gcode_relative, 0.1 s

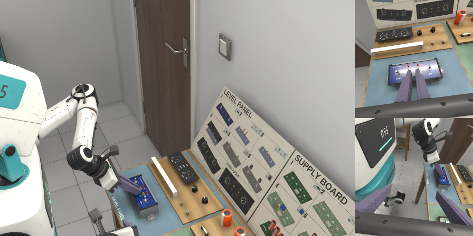R 264 -127 179, -4 79 -61, 100 5 0, 128. L 412 116 62, 61 6 -79, 9 -100 0, 11. Camera 242 -866 1056, 26 77 -58, 94 -33 -2

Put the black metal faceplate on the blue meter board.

T2 G91 G1 X6.5 Y2.7 Z8.4 A0.0 B0.0 C-2.0 S51.1
